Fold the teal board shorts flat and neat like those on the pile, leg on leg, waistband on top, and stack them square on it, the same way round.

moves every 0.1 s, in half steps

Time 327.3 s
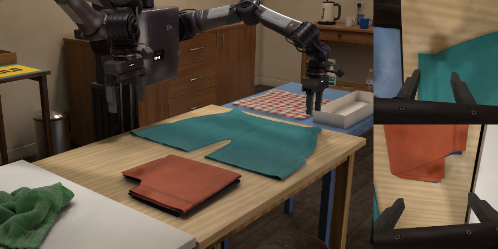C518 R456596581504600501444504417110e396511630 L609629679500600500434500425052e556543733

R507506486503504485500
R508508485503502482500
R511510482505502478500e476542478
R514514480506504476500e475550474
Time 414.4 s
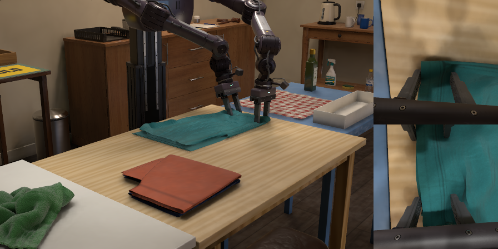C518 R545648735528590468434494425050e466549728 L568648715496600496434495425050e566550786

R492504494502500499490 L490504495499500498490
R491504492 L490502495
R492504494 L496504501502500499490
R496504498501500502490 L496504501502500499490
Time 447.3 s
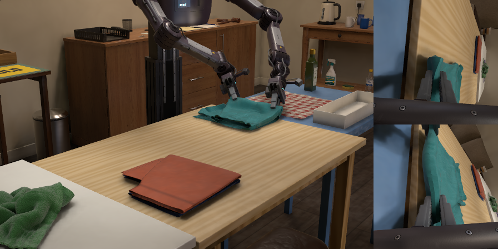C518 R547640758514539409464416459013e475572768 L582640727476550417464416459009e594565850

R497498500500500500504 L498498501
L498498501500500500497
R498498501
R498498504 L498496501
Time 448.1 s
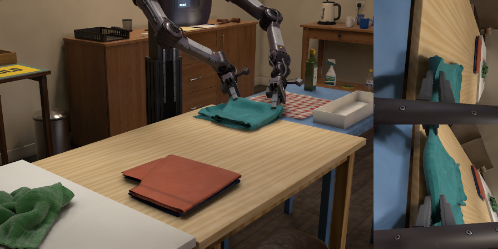C518 R548640759514539409464416459013e476572769 L583640727476550417464416459008e594565851

R500498503 L501498504
R500498503
L500498503
hold
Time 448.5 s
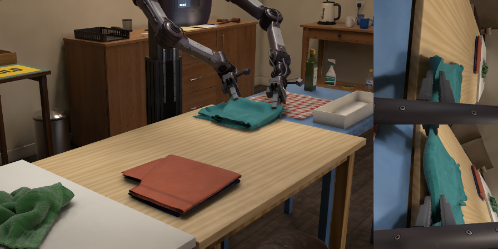C518 R548640759514539409464416459013e476572769 L583640728476550417464416459008e595565851

R497498503
hold
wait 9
R496492498500500497500 L496490498502500499500
R495484497502500496500 L495484497503500497500
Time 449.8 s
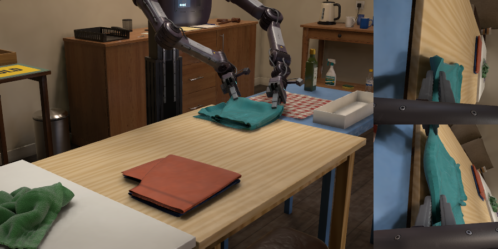C518 R548639759514539409464416459013e476572769 L583640728476551417464416459008e595565851

R493480495503500497500 L493480495503500497500
R492480494503500497500 L492480497503500497500
R492478494503500497500 L492476497503500495500
R492476494503500495500 L490476495503500495500e507482489
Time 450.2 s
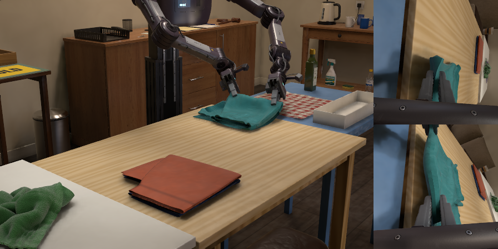C518 R547635758515541410462418457013e473571766 L582636727478554418462418457008e597562851

R491474492503502495500 L491474492505500496500
R489474493505500496500 L491472492505500496500
R489472493505500496500 L489472493505500496500
R491472492503500495500 L489472493505500496500
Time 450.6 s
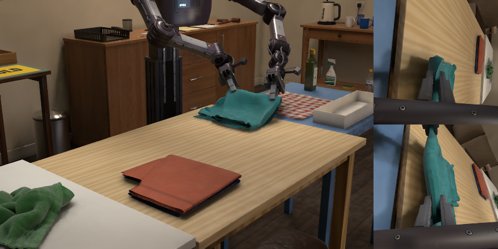C518 R546631756516543411460421454013e468570762 L581631725479556420460421454008e598558849

R491470492503500495500 L491468492506500495500
R489468491505500496500 L489466491506500495500
R488466489506500495500 L489466491505500493500
R487468490505500493500 L487466490505500493500
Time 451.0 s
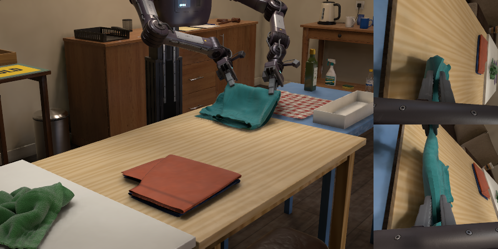C518 R544623754518547413456425451013e462568759 L579624723482561423456425451008e599554847

R487466490503500495500 L487466490506500495500
R488466489505502496500 L488464489505500496500e497476479
R488466489506502495500 L488464489505500496500
R488466489506500495500 L488464489506500495500
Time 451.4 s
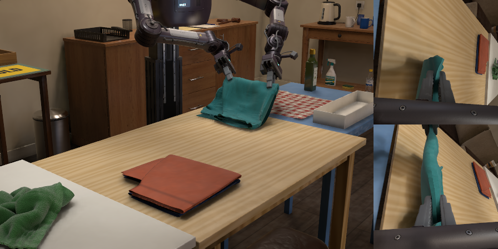C518 R541616751519549415453429448013e455567756 L576617720484565425454428448008e599550844

R485464489503500495500 L487464490506500495500
R485464489503500495500e470506499 L485464489506500495500
R487464488505500496500e467508502 L487464488506500495500
R488464489505500496500 L488462489503500495497
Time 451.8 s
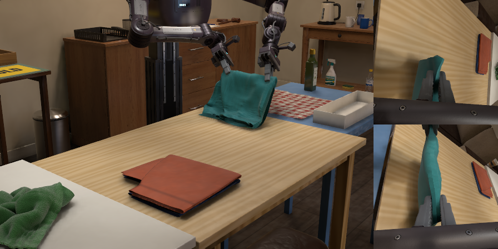C518 R539609748521552417451432445013e448568756 L574609717487569429451433445008e598545839

R488464489505500493500 L488462489503500495500
R487464490505500493500 L488464489506500495500
R487464490505500496500 L488464489506500495500
R488464489505500496500 L488464492506500495500e488472476
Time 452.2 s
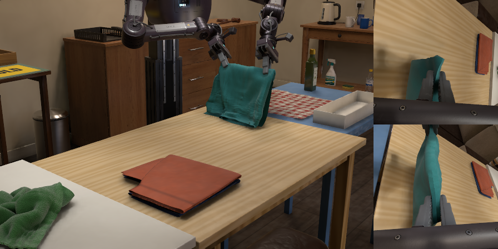C518 R536601746523554419449437442013e441569756 L571601714489572431448437442008e596541835

R489466491505500496500 L488466492505500496500e486472475
R491466492503500495500 L491466492505498496500
R491466492503502495500 L492466494506498495500
R491466492505502496500 L491466492505500493500
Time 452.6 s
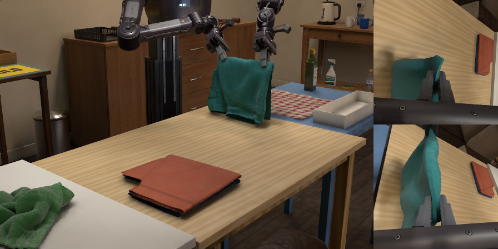C518 R534594743525556421446441440013e436571759 L569594712492575434447441439008e594535830

R490470495505500496500 L489468493503500495500
R492470497503500495500 L490468495505500496500
R493470495503500495500 L493470495505500496500
R493472495505500496500 L495472497505500496500
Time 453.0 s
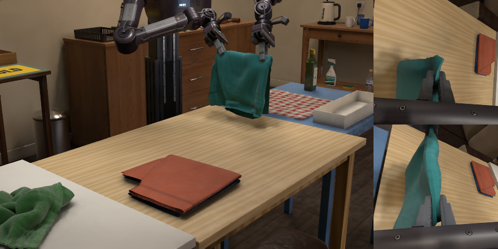C518 R532588741527559424444445438013e433575763 L567588710495577437445445437008e591531826

R495474497503500497500 L492472497503500497500
R495474497502500496500 L495474497503500497500
R495476497502500496500 L496476498503500497500
R496478498503500497500 L496478498505500496500e484498485
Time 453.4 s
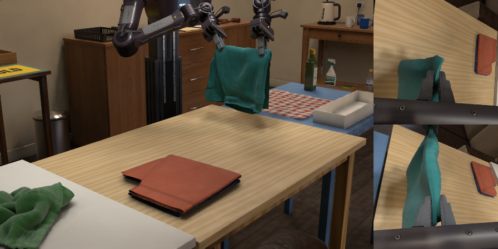C518 R531583740529560425443448436013e432579767 L566583709496579439444448436008e588528823

R496480498503500497500 L494480500
R496482498 L494482500503500497500
hold
R497494503
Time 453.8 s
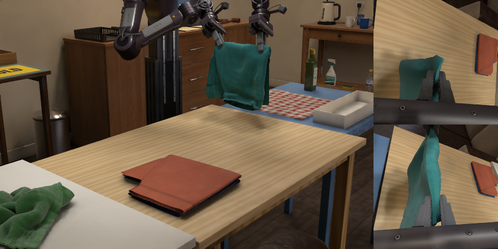C518 R531580739530561426442450435013e434583770 L565580708498580441443450435008e586527821

R498496504500500500500
R500498503
hold
hold
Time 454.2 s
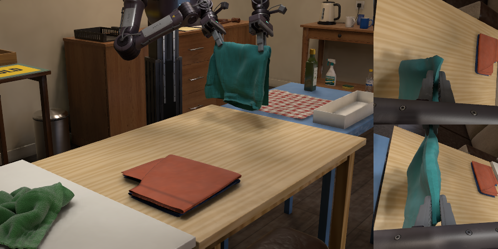C518 R531579739530561427442450435013e434583770 L565580708498581441443451435008e586527821

hold
R501498504 L501496504
R502496506 L502496506
hold
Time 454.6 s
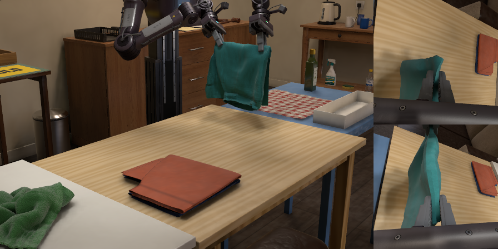C518 R531579739530561427442450435013e434583770 L566580708498581441443451435008e586527821

hold
hold
hold
hold
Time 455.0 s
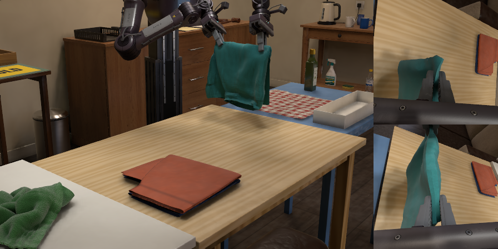C518 R531579739530561427442450435013e434583770 L566580708498581441443451435008e586527822

hold
hold
hold
hold
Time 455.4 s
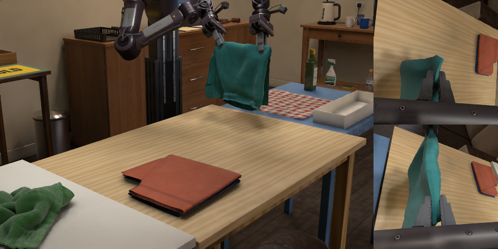C518 R531579739530561427442450435013e434583770 L566580708498581441443451435008e586527822

hold
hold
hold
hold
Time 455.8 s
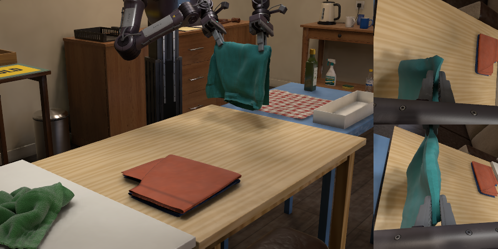C518 R531579739530561427442450435013e434583770 L566580708498581441443451435008e586527822

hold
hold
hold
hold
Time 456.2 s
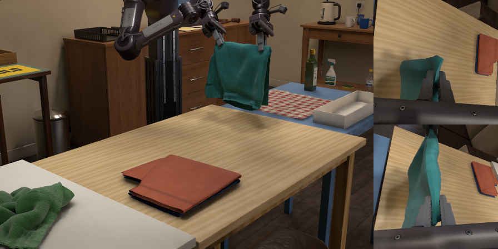C518 R531579739530561427442450435013e434583770 L566580708498581441443451435008e586527822

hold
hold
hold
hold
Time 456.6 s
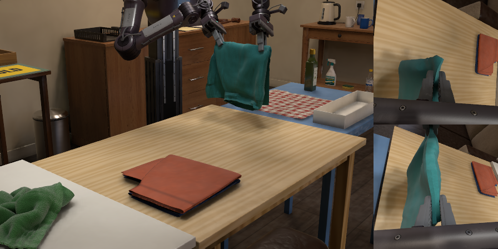C518 R531579739530561427442450435013e434583770 L566580708498581441443451435008e586527822

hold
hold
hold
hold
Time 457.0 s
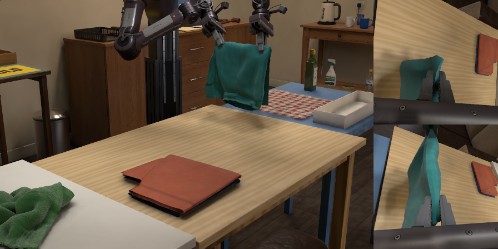C518 R531579739530561427442450435013e434583770 L566580708498581441443451435008e586527822

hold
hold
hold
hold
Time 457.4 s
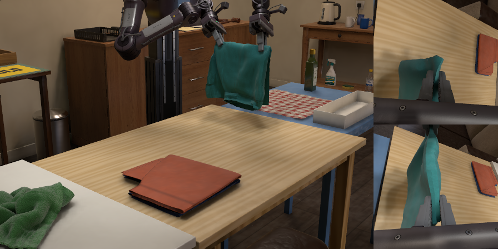C518 R531579739530561427442450435013e434583770 L566580708498581441443451435008e586527822

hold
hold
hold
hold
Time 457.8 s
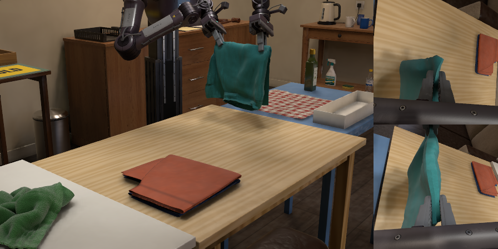C518 R531579739530561427442450435013e434583770 L566580708498581441443451435008e586527822

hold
B502496500
B505488498
B509479496
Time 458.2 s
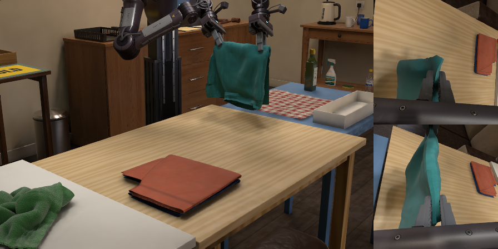C518 R529579737529561426442450436013e433583768 L564579706497580440443450435008e585527819

B514470495
B518461493
B521453492
B523448491
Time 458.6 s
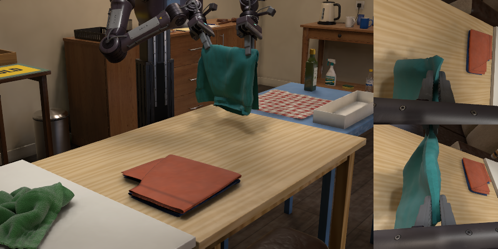C518 R515579719527561426441450437013e421583754 L549580686496581441441450436008e574527802

B525444490
B525441490
B526439490
R497498503 B527439489
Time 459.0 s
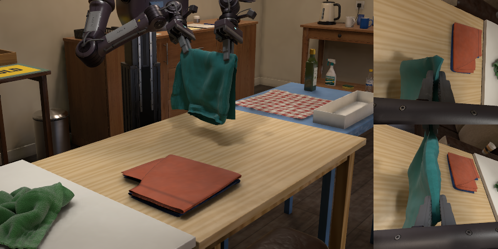C518 R495579694525561425439450439013e402583732 L528580661494581441439450438008e557527776

B526442489
B524445490
B522449491
B520456493
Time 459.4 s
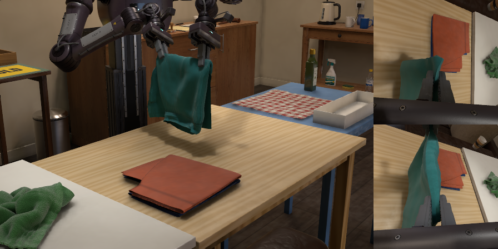C518 R477579674523561425437450440013e383583712 L509580639493581441437451440008e539527751

B517463494
B513471495
B509480496
B505490498
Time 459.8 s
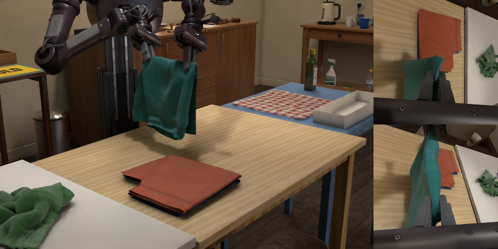C518 R466579661522561424436450441013e373583701 L497580626492581442436451441008e530527738

B503496499
B506497499
B513493498
B521487497
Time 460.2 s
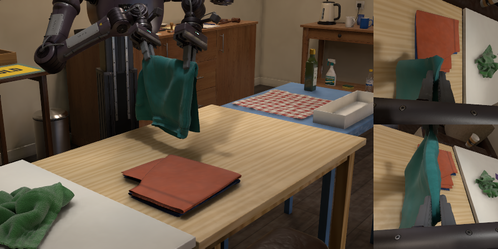C518 R466579658522561424436450442013e372583698 L497579623491580441436450441008e529527734

B528483496
B533480494
B538477493
B542474493
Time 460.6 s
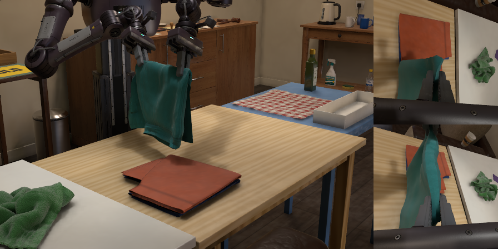C518 R461579638520561424435450443013e369583683 L492580602491581442435451442008e526527715

B544473493
B545473493
B546473492
B546473492
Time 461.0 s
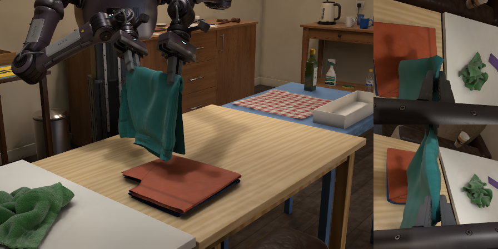C518 R456579614519561423433450444013e365583661 L486580578489581442434451444008e523527690

B544473493
B541475493
B537477494
B533480494
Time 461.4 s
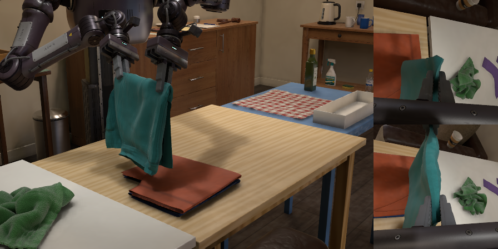C518 R451579592517561423432450446013e361583641 L480580556488581442433451445008e519527667

B527484496
B521488497
B514492498
B507496498
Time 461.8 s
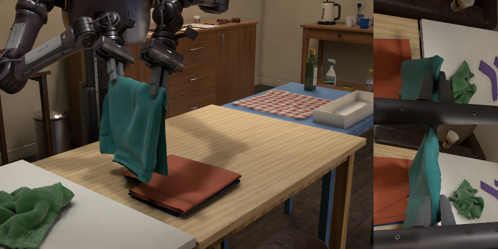C518 R449579582516561423432450446013e359583630 L477580545488581442432451446008e518527655

hold
hold
hold
hold
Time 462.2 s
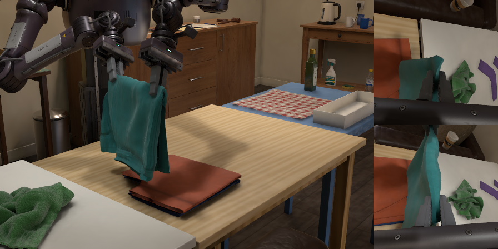C518 R448579583516561422432450447013e358583630 L477579546487580442432450446008e517527654

hold
hold
hold
hold
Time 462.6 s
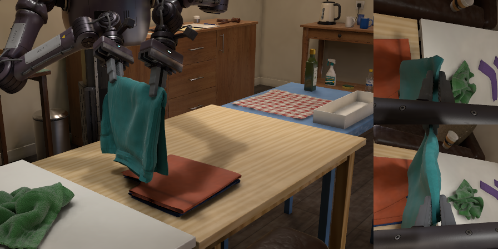C518 R448579583516561423432450446013e358583630 L477580546487581442432451446008e517527654

hold
hold
hold
hold
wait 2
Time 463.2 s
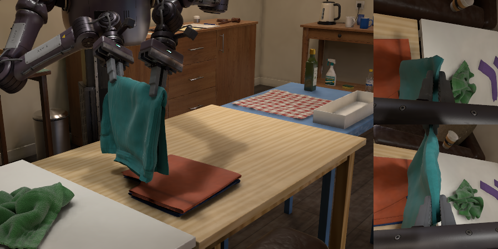C518 R448579583516561423432450446013e358583630 L477580546487581442432451446008e517527654

hold
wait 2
Le492522497
Le489542496
Le487548498
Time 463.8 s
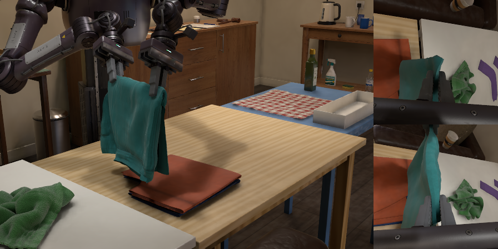C518 R448579583516561423432450446013e359583630 L477580546487581442432451446008e517531654

L500498503e480546496
Le479546497
Le480540498
Le476538497
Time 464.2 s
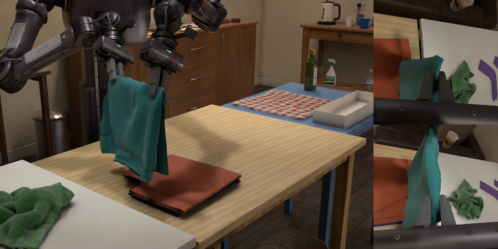C518 R448579583516561423432450446013e358583630 L477580546487581442432451446008e513541654

Le472540498
Le470540499
Le470536499
Le469534500
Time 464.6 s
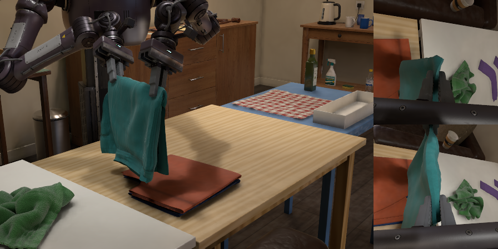C518 R448579583516561423432450446013e358583630 L477580546487581442432451446008e507550654

Le466534500
Le464532501
Le464530501
Le463528503
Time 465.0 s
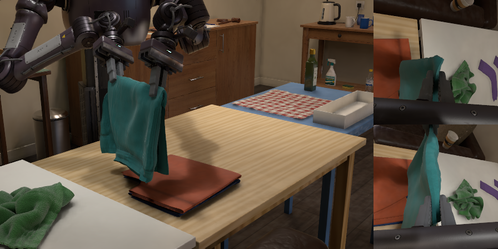C518 R448579583516561423432450446013e358583630 L477580546487581442432451446008e500558654

R502498499 L501498502
R501500492500498500500 L505498496499496498500e492502499
R501500486500496500500 L508498491
R503502485500494500500 L507500489498496501500
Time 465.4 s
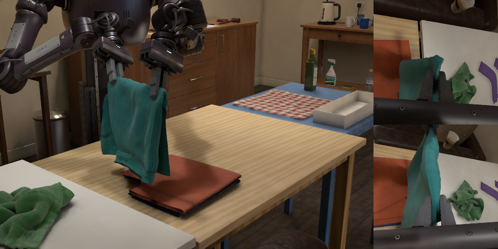C518 R449580581517561423433450445013e358583630 L478580544489581442433451445008e496560654

R502502480 L510500487498494501500
R502502477498494501500 L511500485500494500500
R503500476497494500500 L510500484500494500500
R503502476499494498500 L510502484499494498500
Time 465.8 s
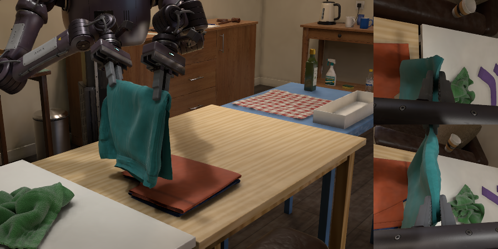C518 R449581575520561424435450443013e358584631 L480581540491581442435451442008e497557653

R501502473500494500500 L511500482497494500500
R502504472500492500500 L511502482498494501500
R504502473500492500500 L510502481500492500500
R504502473500492500500 L512500480500492500500
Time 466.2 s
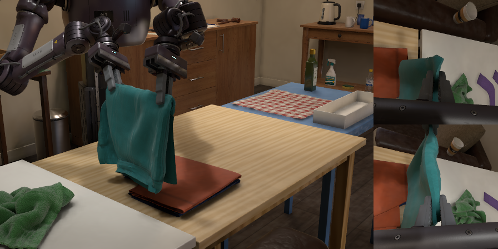C518 R449582569524561425438450439013e359586634 L482582536493580441438450439008e496554651

R502502472500492500500 L510500481500494500500
R502502472498494501500 L511500482497494500500
R502502475497494500500 L510500484497494500500
R502500477499494498500 L511502485500494500500
